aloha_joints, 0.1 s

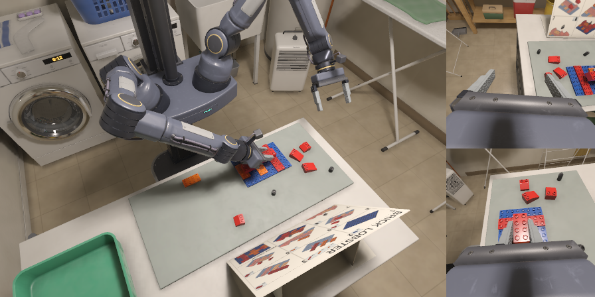R joints 2 68 30 92 8 16 93, 474 149 915, 2 77 -64, 100 -3 -1, 30. L joints 27 20 -26 113 84 39 46, 458 451 1003, 75 -14 -64, -18 -98 0, 110. Torso joints 578. Base. Camera 909 -254 1748, -52 27 -81, 49 87 -2
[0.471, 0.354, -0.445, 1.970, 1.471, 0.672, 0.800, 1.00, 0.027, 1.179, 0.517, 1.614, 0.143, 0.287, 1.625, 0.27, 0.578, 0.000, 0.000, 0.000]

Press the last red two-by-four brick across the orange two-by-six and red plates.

[0.472, 0.354, -0.446, 1.970, 1.471, 0.673, 0.800, 1.00, 0.037, 1.210, 0.519, 1.609, 0.136, 0.268, 1.603, 0.00, 0.578, 0.000, 0.000, 0.000]
